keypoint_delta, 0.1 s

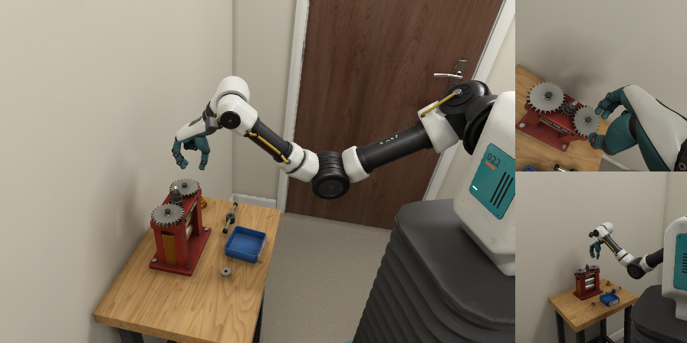R -147 513 762, 1 100 0, -98 1 21, 32, tips 15 23 125, 23 71 126, 6 71 126, -10 40 66, -21 39 60. Base. Camera 789, 3 57 82, 100 -4 0

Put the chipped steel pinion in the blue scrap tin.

R468507470504501499495501501t500500500i500500500m500500500r500500500l501500500 B500500500
